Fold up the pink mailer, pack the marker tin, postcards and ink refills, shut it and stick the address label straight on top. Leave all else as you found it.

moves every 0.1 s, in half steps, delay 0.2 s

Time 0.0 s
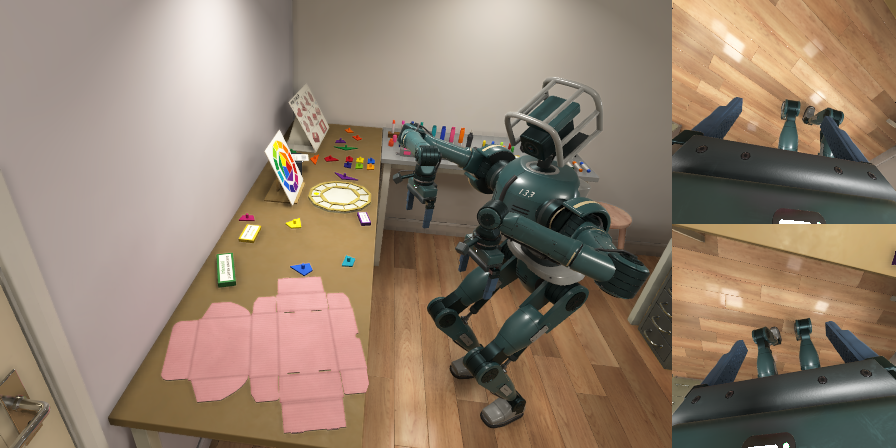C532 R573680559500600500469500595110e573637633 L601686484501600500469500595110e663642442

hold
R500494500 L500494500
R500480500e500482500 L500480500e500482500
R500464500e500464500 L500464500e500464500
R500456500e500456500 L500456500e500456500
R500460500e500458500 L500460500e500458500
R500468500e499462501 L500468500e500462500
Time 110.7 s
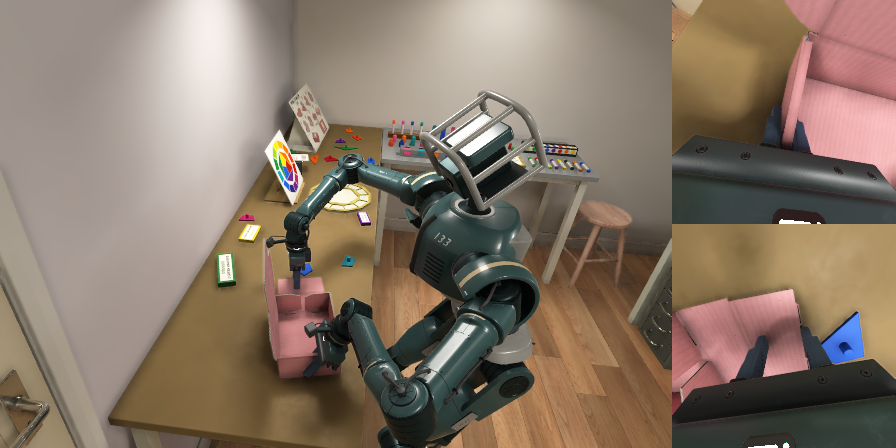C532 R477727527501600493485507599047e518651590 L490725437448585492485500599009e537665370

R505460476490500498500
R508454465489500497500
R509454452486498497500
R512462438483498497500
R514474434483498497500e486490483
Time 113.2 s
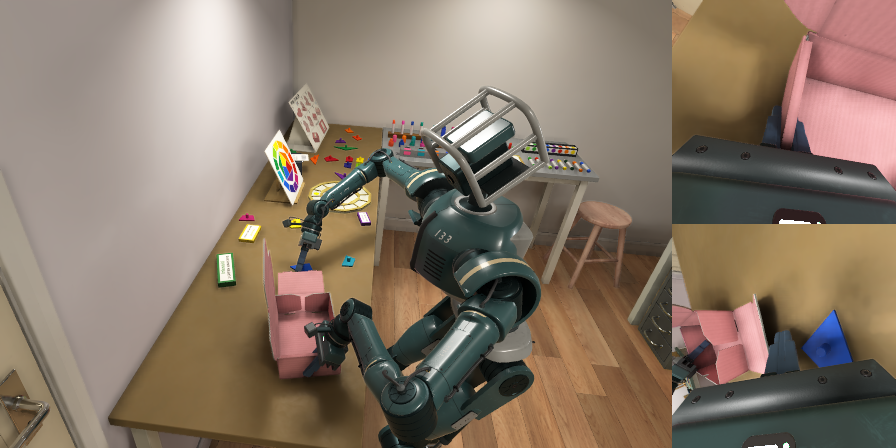C532 R478723534474576441488558580000e547653610 L490725437448585492485500599009e538664370

R502480470497502503500
R499468479493504504540
R499464479489506505536
R501464469487506507500 L497508500
R500478480491504506500
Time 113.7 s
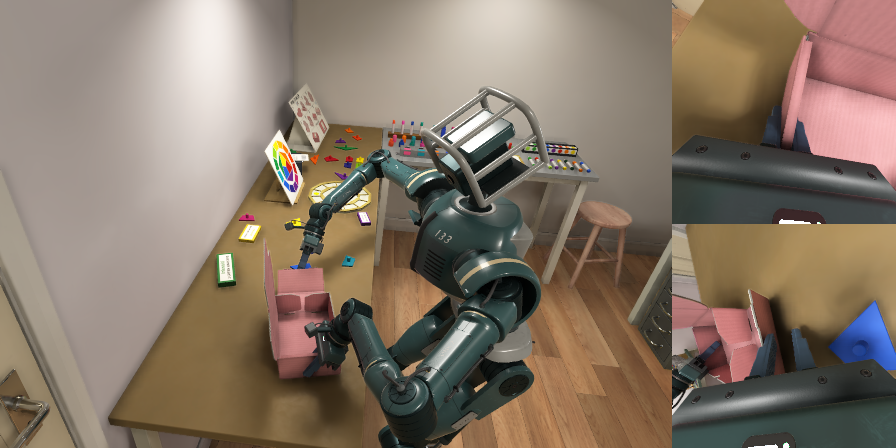C532 R478719525471573438488562578028e545654609 L490725437448585492485500599009e538664370

hold
hold
hold
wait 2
R497502500
hold
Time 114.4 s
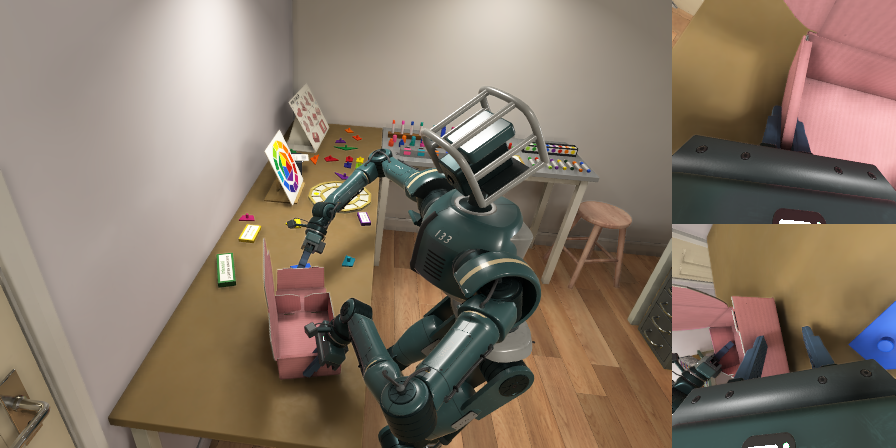C532 R479715522467568435488565575050e546654609 L490725437448585492485500599009e537664370

hold
hold
R498500480490510507506
R499500459480520514512
R502496451480518514500
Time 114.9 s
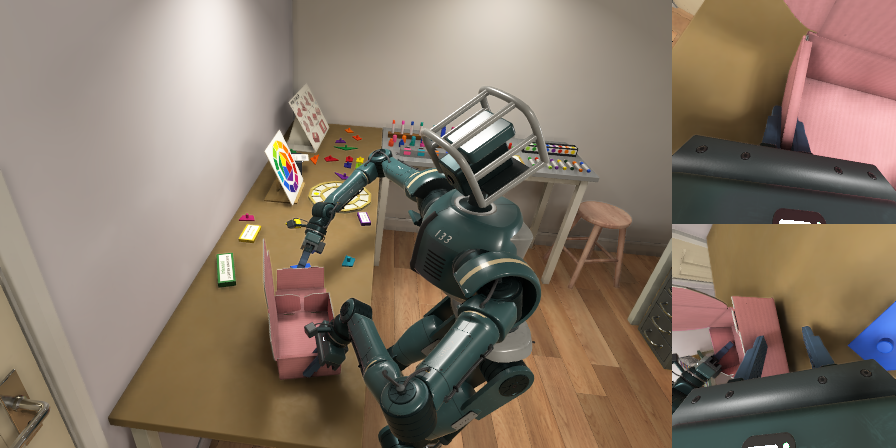C532 R478715522466568435488566574050e546654609 L490725437448585491484500599009e537664370

R504490449483512511506
R504488449489506505500
R505488453
R505490456
R506492458
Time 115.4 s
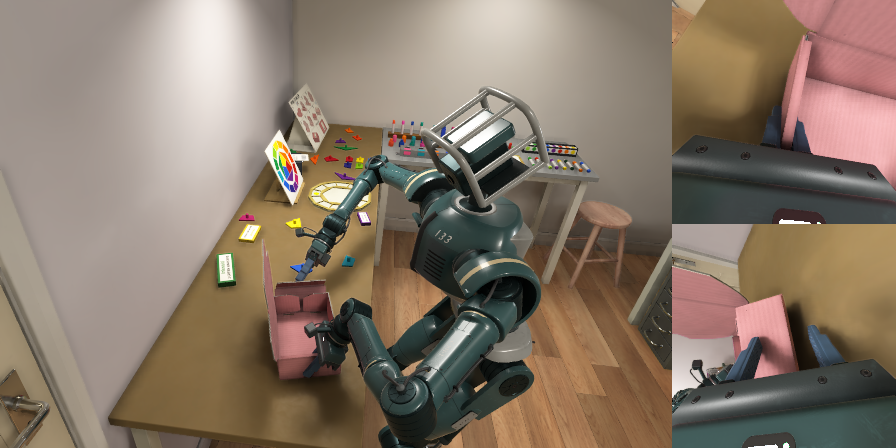C532 R480713508452554430490576565065e543659608 L490725437448585491484501599009e537664370

R505494459506500500500
R505498459510500502497
R505500462513500502500
R505504465513500502496
R505506470518500502500
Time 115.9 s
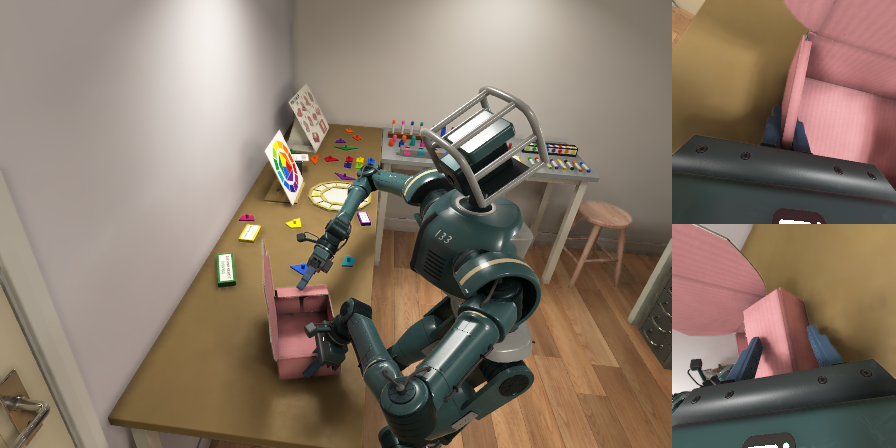C532 R481710496452556433489572568062e536665602 L490725437448585491484501599009e537664370

R503508477525500503500
R502510484531500503500
R502510490534500503496
R500512494535500505500
R500514497537500506495
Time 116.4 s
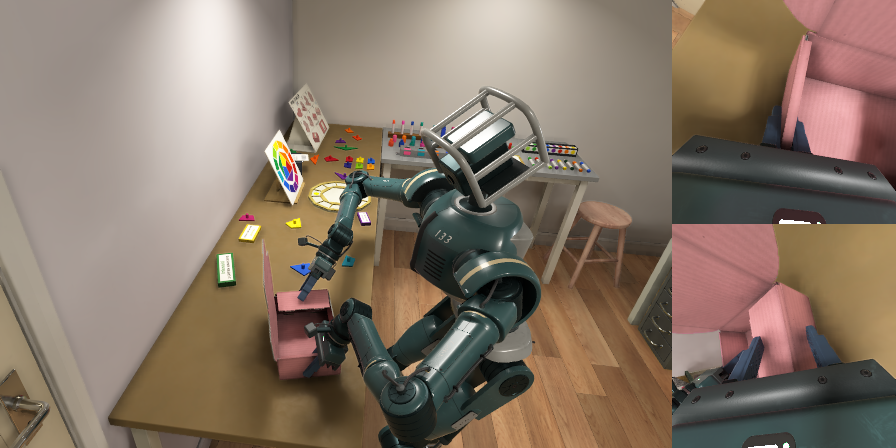C532 R482712490450568447487555583056e526668594 L490725437448585491484501599009e537664370

R499514501537500506500
R499514504537500503487
R498518507537502503500
R497522508535500505500
R498526510535500505500
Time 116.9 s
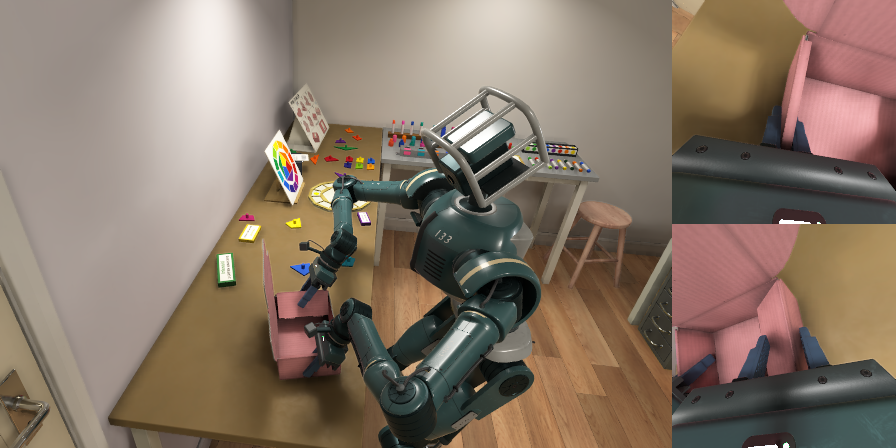C532 R482715490446580473485523596039e515668581 L490725437448585491485501599009e537664370

R498524510535500505500
R498522507535500505500
R497520508534502503485
R497516511523502503500
R497510514507500502471
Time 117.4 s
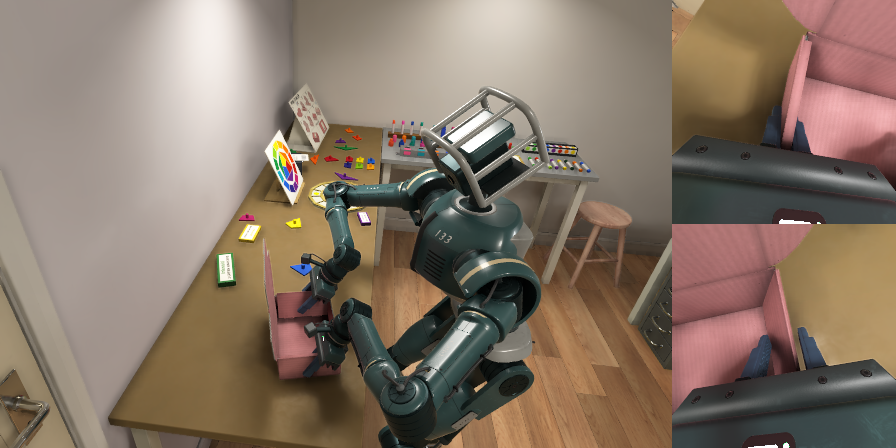C532 R482720492441581499484489598039e507667568 L490725437448585491485501599009e537664370

R497506511492500497500
R499506504482502495490
R499504501479502495491
R497502503480502497492
R497500506484502498493
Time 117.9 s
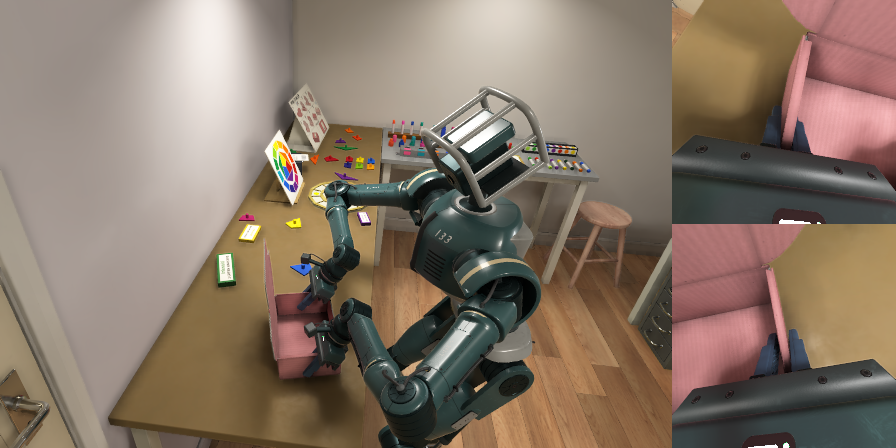C532 R482721493442581495484494598015e508667569 L490725437448585492485500599009e537664370

R497498503490504498495
R497498500493502498495
R497498500494502500495
hold
hold
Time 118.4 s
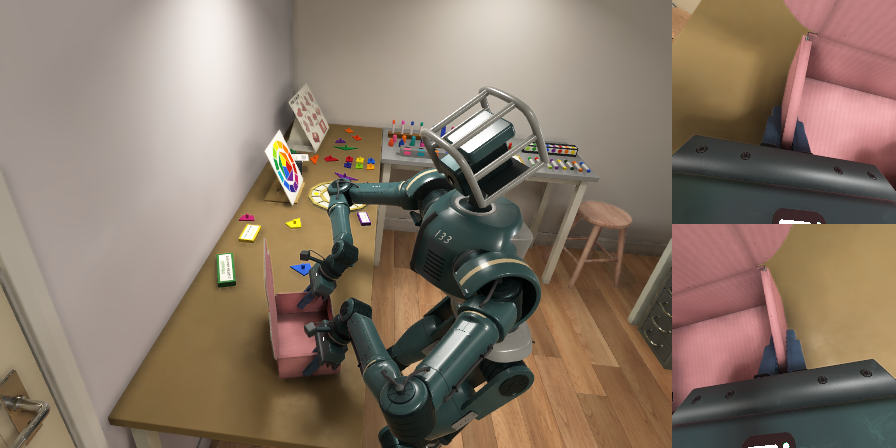C532 R482721494443582490485502599009e511668574 L490725438448585492485500599009e537664370

R499498499493500498507
R499502499496500499500
R500506500500500500500
R499514501503502500500
R499524501503502500500
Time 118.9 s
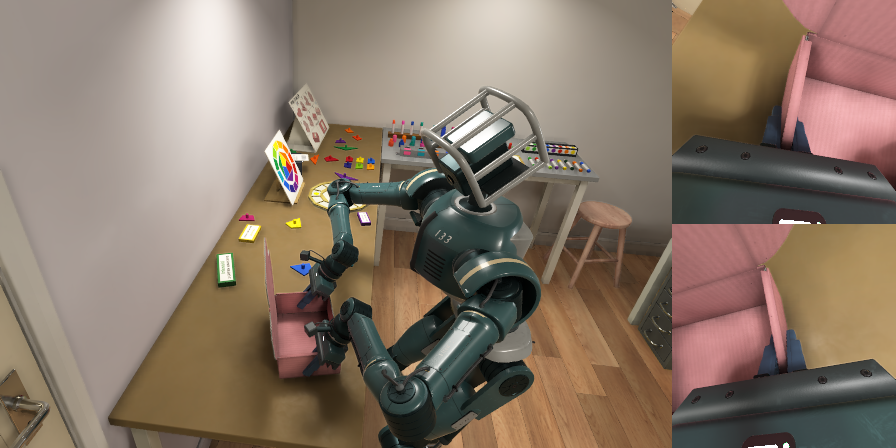C532 R482721494443582490484501599009e511668574 L490725438448585492485500599009e537664370

R499530501503502500500 L499506496497500506500
R499536501503502497490
R501532501
R501532501
R500536503
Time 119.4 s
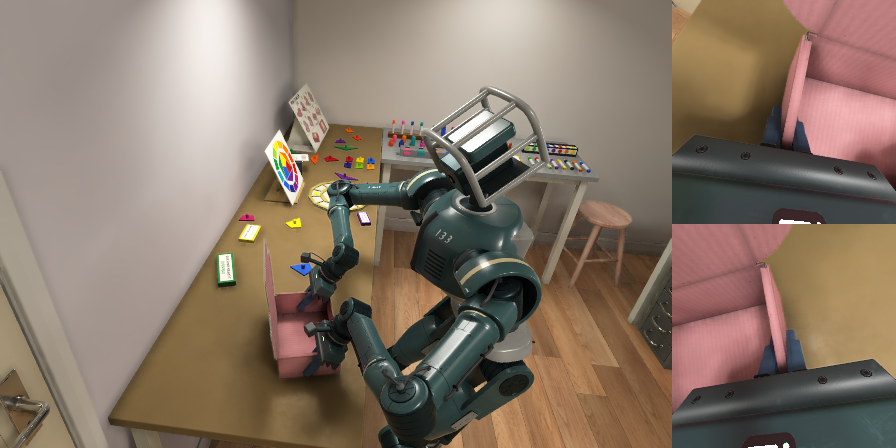C532 R482723494442581491484499599009e510669573 L490725438448585492485500599009e537664370

R500542503
R500546503503502497500
R500550503503502497510
R500552503503502497505
R500550503
R497542503
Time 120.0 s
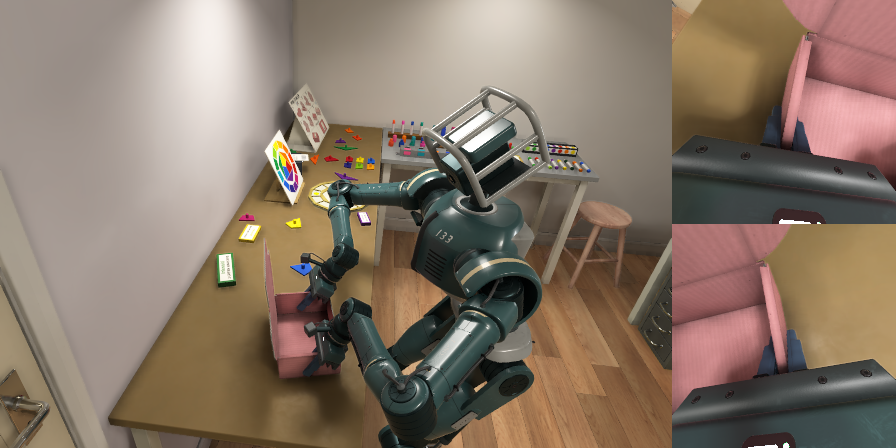C532 R482724494443582491484499599014e510669573 L490725438448585492485500599009e537664370

R494542503
R494542503501504507500
hold
hold
L497502500500500500500
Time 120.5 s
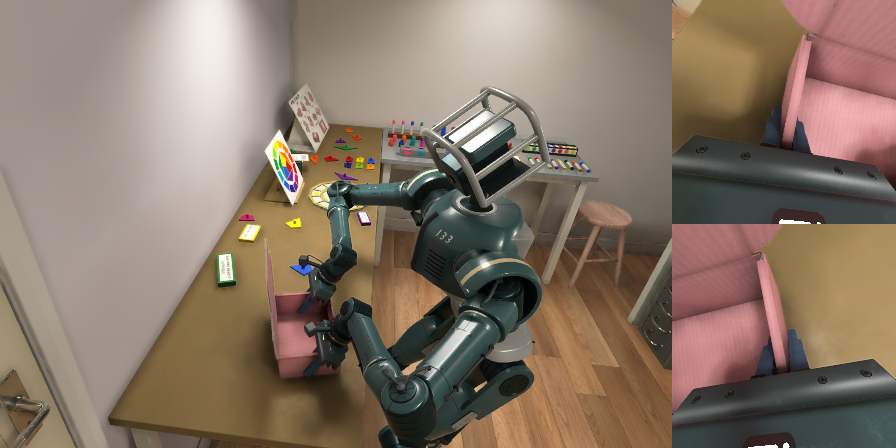C532 R482725494446584492484499599013e510669573 L490725438449585492485500599009e537664370

hold
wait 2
R494534503501502510496 L497504497499500501521
R496528501501502507494 L497506497497500506500
R496522501
R497516500500500506495
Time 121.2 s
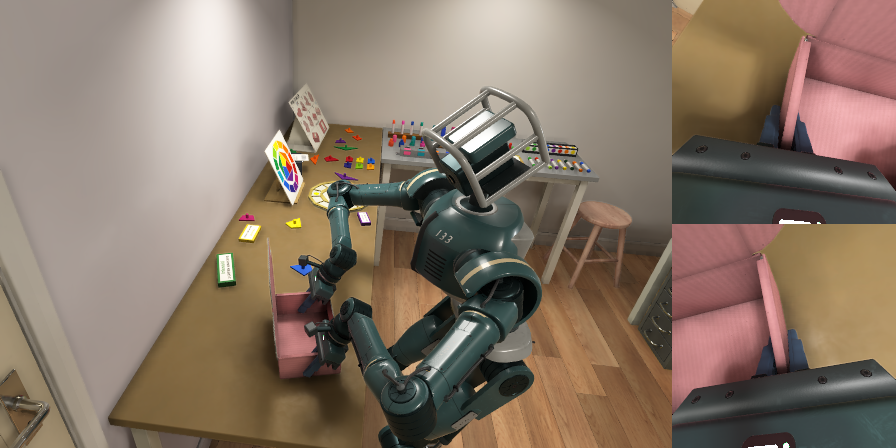C532 R482725494447584492484499599010e510669573 L490725437448585492485500599018e537664370

R497510500500500506495
R499504499499500504495 L501502499
L514468500
L528428500500502503492
L526410483500508508500
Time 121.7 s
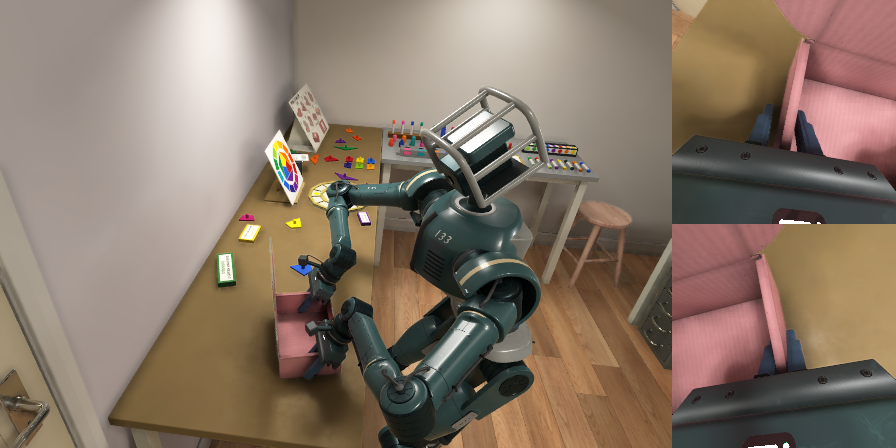C532 R482725494447584492484499599009e510669573 L491724437448585491485501599030e537664370

L513416462500516511481
L498436441498524516500
L483450416495526518484
L469458399494524520500
R499502501500500500500 L501502501499500499500
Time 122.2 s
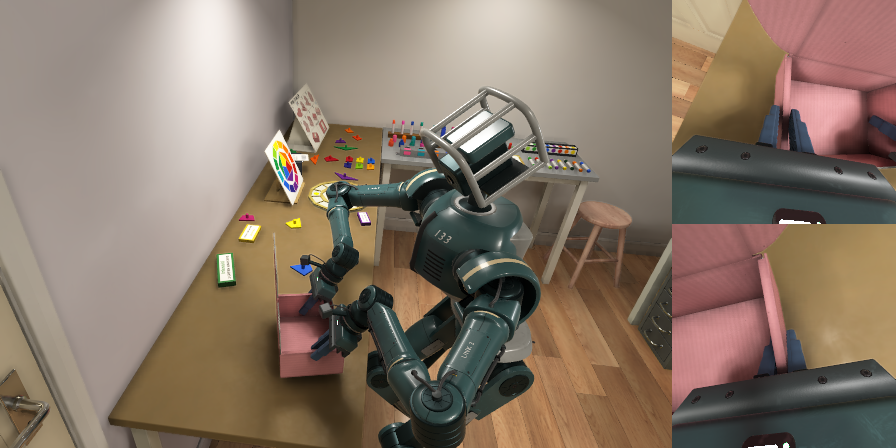C532 R484722488446583485482507598010e510669572 L495704434439579505503496600013e547655360

R500498497
R500498497
hold
L501502501499504499503
L501502501500504500532
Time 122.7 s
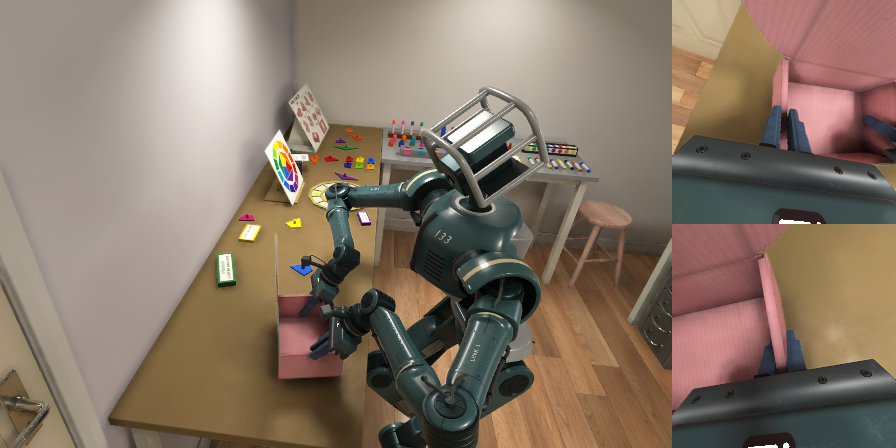C532 R484722487446583486484507598009e509670570 L494703433438578506503495600010e551654358

hold
hold
L500502500499502499500
hold
hold
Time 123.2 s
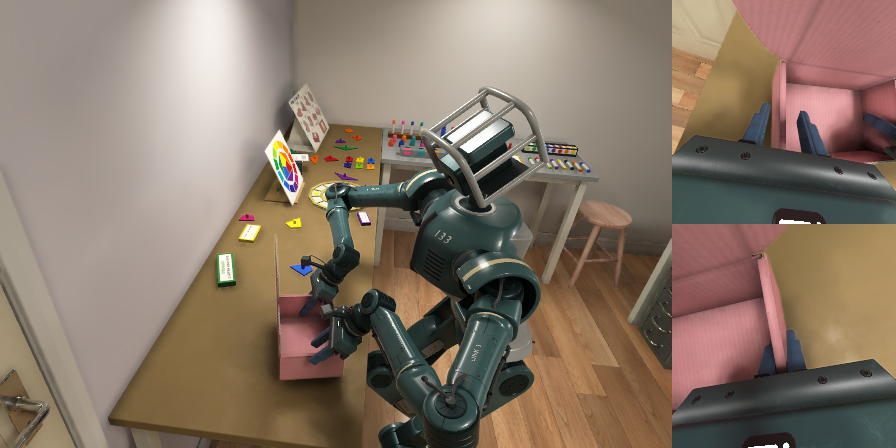C532 R484722487446583486483506598009e509669570 L495703433438578507505495600042e551654358

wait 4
R500500503
R496504510503500500500
R494506517506500500500 L500498500
R493506518506500500500 L500488500
R493506518506500500500 L500476497500500500495
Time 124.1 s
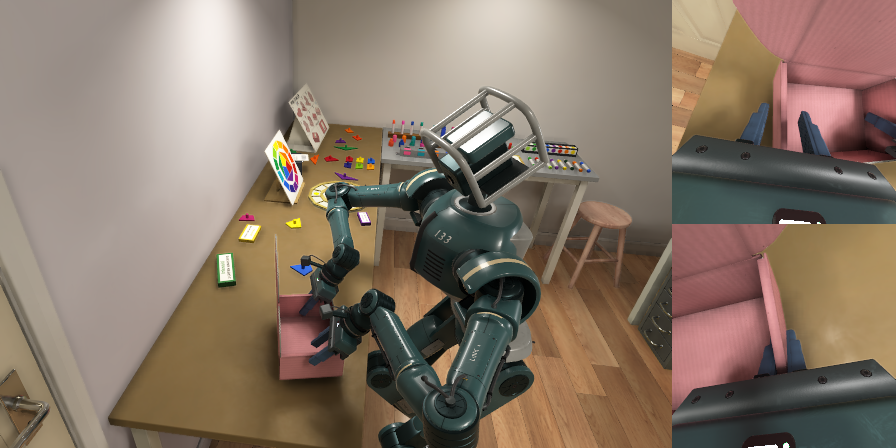C532 R484722488446583486483505598009e509669571 L495704433439579507505495600042e551654358

R494506517 L497474489499502501500
R496508513503500500500 L493478476499504504487
R497508508 L491488462496506507500
R497506506 L489496452493508507486
L487500449494510506500
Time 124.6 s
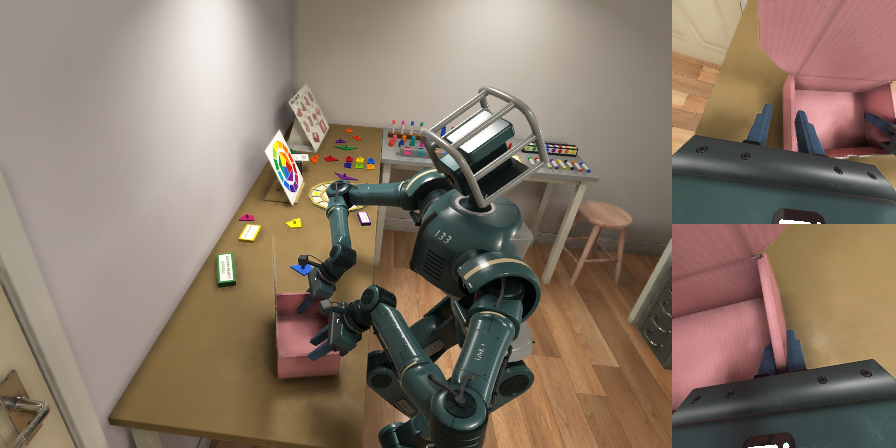C532 R482724493446584490483500598009e510669573 L494698430438578507507496600028e555651356

L488500456497508506500
L495500474
L499500493499500501500
hold
R499506501
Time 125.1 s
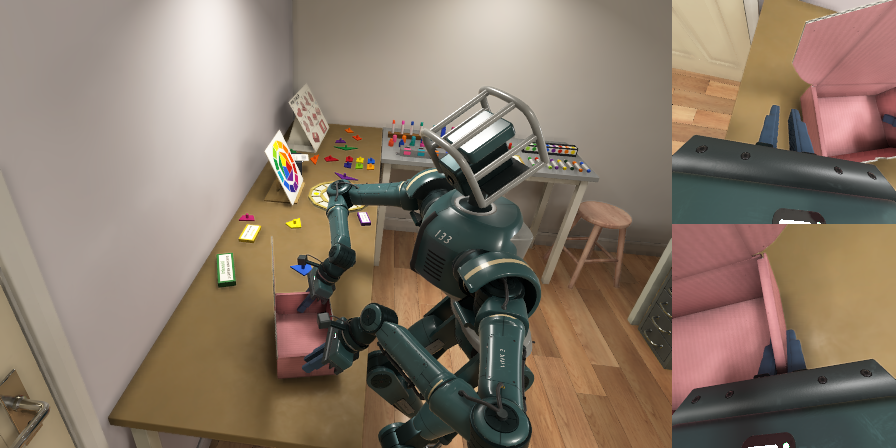C532 R482724493447584491483500599009e510668573 L491698419434575509514500599014e567651350

L489500497500504503494
L459498487503516509500
L434494478504528513488
L425492478504530516500
L425492486504524516500
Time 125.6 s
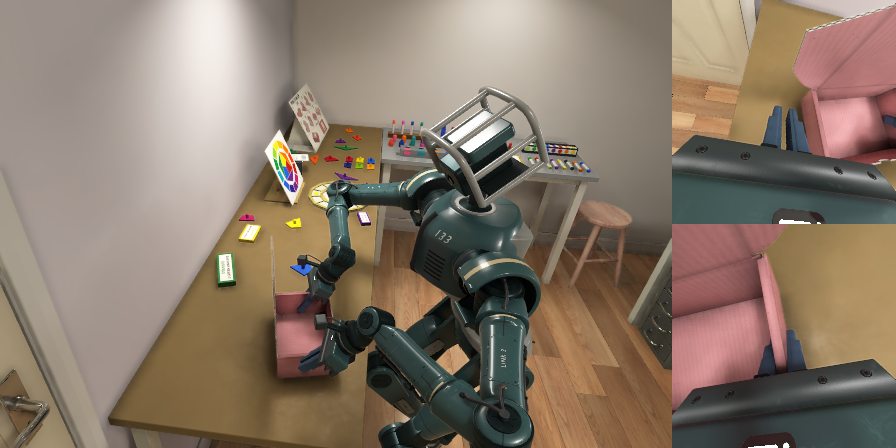C532 R482725493447584491483500599009e510668573 L487697418432572513519500598007e569651350

L429496504503512509500e460494511
L443498522500504503500e449498516
L470498535e459506515
L499500540e476506509
L528500532e496500501
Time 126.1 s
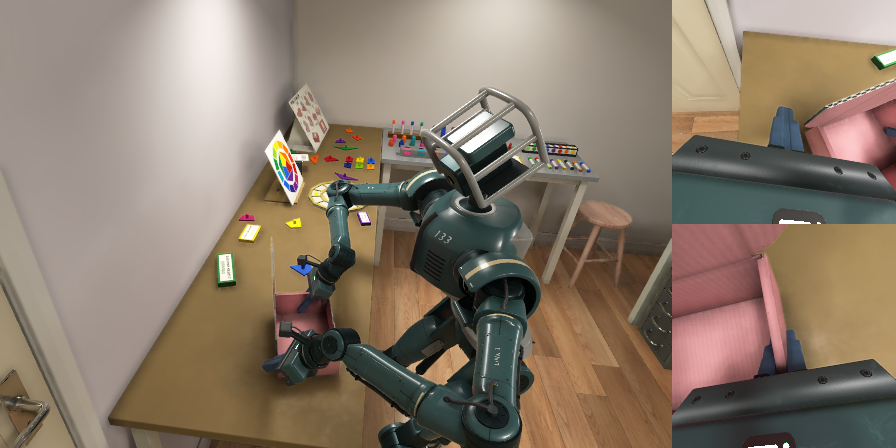C532 R482725493447584491483500599009e510668573 L468696417429565527536500593000e563651352

L546502528
L553502529
L555500536501500501500
L550502543
L539502549
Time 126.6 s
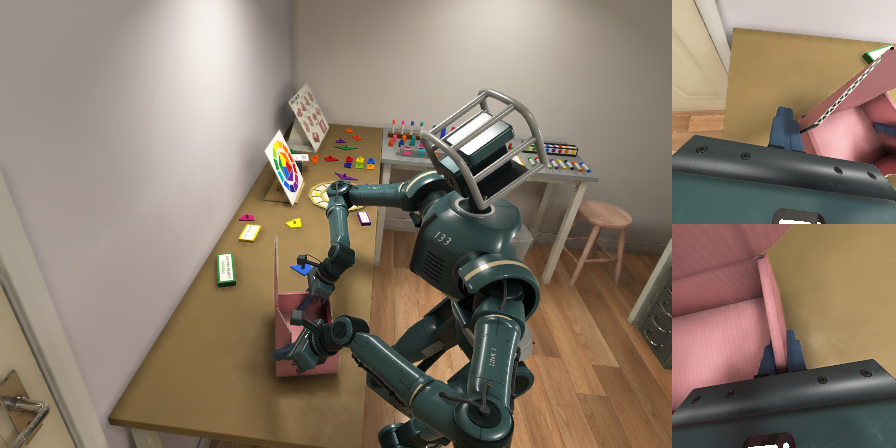C532 R482725494447585491484501599009e510669573 L475696425429565527536501593000e562652352

L516500554501498499500
L495500555501494499500
L484502555500484500500
L479502551500476500500
L477500545503470500500
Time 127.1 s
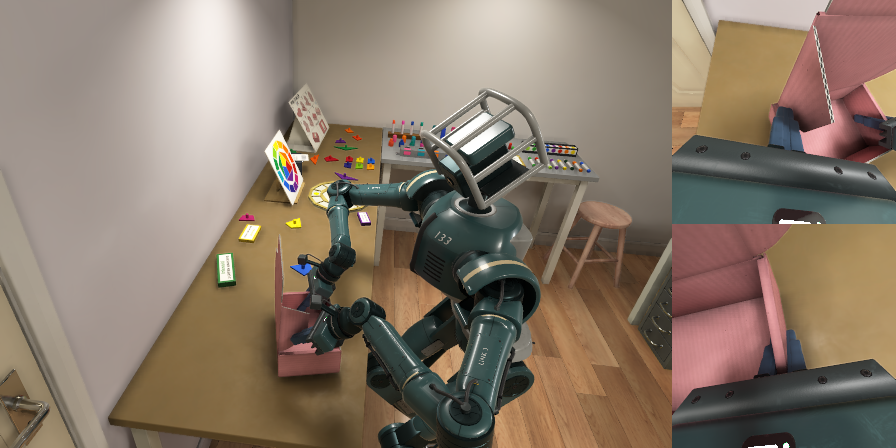C532 R482724493447584490483501598009e510669574 L482696438428565525533500594000e554654356

R499506499 L473502535503464500500
L467502526501462499500
L463504519501466499500
L462504509500474500500
L460506499500480500500
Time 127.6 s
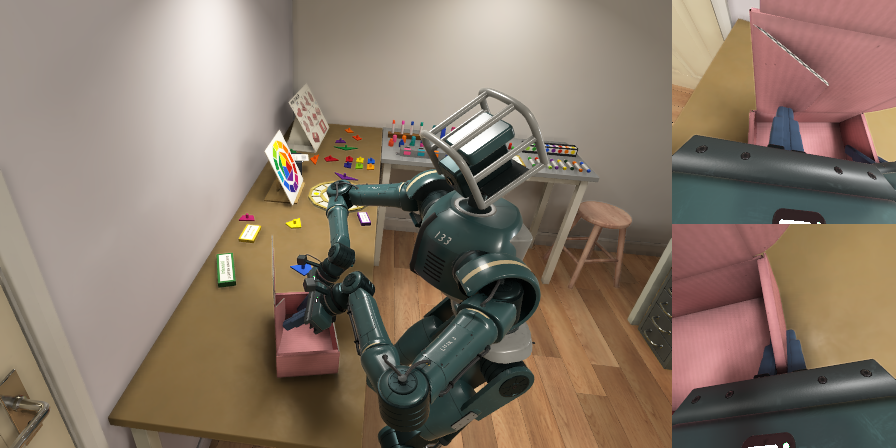C532 R482725494447585491484500599009e510669573 L475697448424565503504500600000e533659373

L459506498500484500500
L463506499500488500500
L477504500500492500500
L503500497500502500500
L540496492500516497500
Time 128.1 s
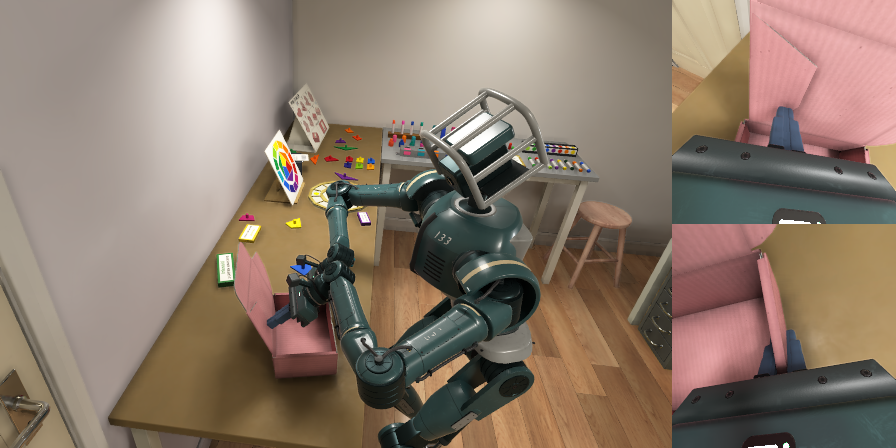C532 R482725494448585493485499599009e510669573 L465698450425565489485500599000e526660383

L567496486500528494500
L574496473499532493500
L571498462499530490515
L567502457499520487500
L564506460499508484540
